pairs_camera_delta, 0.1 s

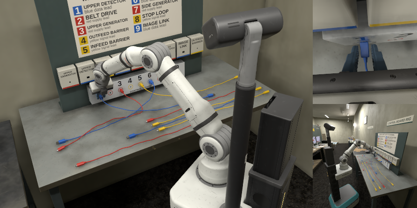R -294 -43 1686, -18 50 85, 89 -29 36, 24. Base. Camera 936, -6 -84 -54

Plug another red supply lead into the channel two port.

position x=+8 y=-8 z=-27 | base forward=+0 left=+0 turn_left=+0.0
